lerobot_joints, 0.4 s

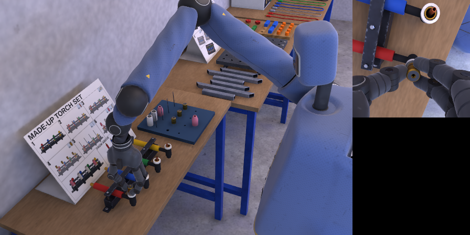R joints 126 -8 -103 100 -65 32 3, 555 304 88, 0 0 -100, -95 -30 0, 7, tips 0 -16 176, 15 12 177, -15 14 178. Torso joints 506. Base. Camera -79 963 998, 45 -68 -58, -86 -52 -5
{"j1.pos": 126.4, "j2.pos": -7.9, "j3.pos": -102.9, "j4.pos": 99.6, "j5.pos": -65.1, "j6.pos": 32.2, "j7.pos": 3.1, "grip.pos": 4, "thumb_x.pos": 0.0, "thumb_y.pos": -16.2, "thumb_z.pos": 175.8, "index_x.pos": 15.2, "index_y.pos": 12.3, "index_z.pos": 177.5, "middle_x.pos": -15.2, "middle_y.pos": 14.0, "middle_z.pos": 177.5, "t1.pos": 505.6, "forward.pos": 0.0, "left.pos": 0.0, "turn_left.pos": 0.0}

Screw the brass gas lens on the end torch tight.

{"j1.pos": 122.5, "j2.pos": -7.4, "j3.pos": -98.9, "j4.pos": 99.0, "j5.pos": -71.8, "j6.pos": 29.5, "j7.pos": 47.2, "grip.pos": 0, "thumb_x.pos": 0.0, "thumb_y.pos": -4.9, "thumb_z.pos": 171.0, "index_x.pos": 15.2, "index_y.pos": 3.5, "index_z.pos": 173.7, "middle_x.pos": -15.2, "middle_y.pos": 4.2, "middle_z.pos": 173.6, "t1.pos": 506.4, "forward.pos": 0.1, "left.pos": 0.0, "turn_left.pos": 0.0}
